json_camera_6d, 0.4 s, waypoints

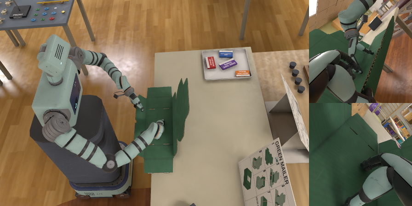R 35 161 1751, 13 56 82, 22 -82 52, 81, tips 12 -11 103, 18 89 104, 3 89 106. L -87 45 1797, 37 77 53, -55 -28 79, 29, tips 15 -10 91, 13 -67 91, 5 -36 62. Base. Camera 1519, -11 -59 -80
{"right": {"position": [0.035, 0.161, 1.751], "rotation": [-0.966, -0.117, 0.231, 0.224, -0.823, 0.522], "gripper": 0.081, "thumb": [0.012, -0.011, 0.103], "index": [0.018, 0.089, 0.104], "middle": [0.003, 0.089, 0.106]}, "left": {"position": [-0.087, 0.045, 1.797], "rotation": [-0.748, 0.581, -0.321, -0.552, -0.276, 0.787], "gripper": 0.029, "thumb": [0.015, -0.010, 0.091], "index": [0.013, -0.067, 0.091], "middle": [0.005, -0.036, 0.062]}, "base": [0.000, 0.000, 0.000]}

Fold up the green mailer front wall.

{"right": {"position": [0.036, 0.170, 1.761], "rotation": [-0.967, -0.123, 0.222, 0.229, -0.803, 0.551], "gripper": 0.081, "thumb": [0.013, -0.009, 0.104], "index": [0.018, 0.089, 0.104], "middle": [0.004, 0.090, 0.106]}, "left": {"position": [-0.014, 0.044, 1.776], "rotation": [-0.714, 0.610, -0.344, -0.549, -0.184, 0.815], "gripper": 0.025, "thumb": [0.011, -0.013, 0.090], "index": [0.013, -0.067, 0.091], "middle": [0.005, -0.037, 0.063]}, "base": [0.000, -0.001, -0.001]}
